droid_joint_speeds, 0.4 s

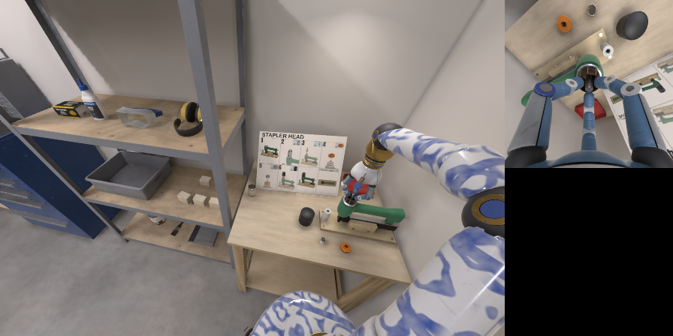R joints 38 33 48 86 -25 72 -23, 553 -48 208, 0 0 -100, 81 59 0, 20, tips 0 -18 146, 16 9 146, -15 9 146. Torso joints 461. Head 18 42. Camera 20 177 732, 71 23 -67, 31 -95 0

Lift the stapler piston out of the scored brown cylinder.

[0.00, 0.00, 0.00, 0.00, 0.00, 0.00, 0.00, 0.91, 0.000, 0.002, 0.004, 0.001, 0.001, 0.006, -0.005, 0.001, 0.005, 0.000, 0.00, 0.00]
